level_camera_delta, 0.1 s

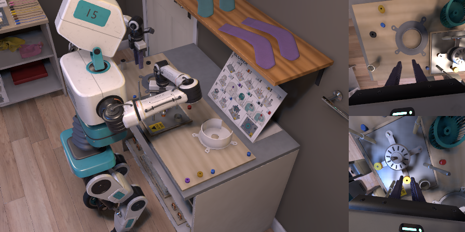R -52 1263 1385, 0 100 0, 100 0 -4, 26. L -194 1196 1678, 0 100 0, 51 0 -86, 37. Base. Camera 2142, 0 69 72, 100 0 0

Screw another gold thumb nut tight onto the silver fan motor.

R500506500500500500475 L500500500 B500500500
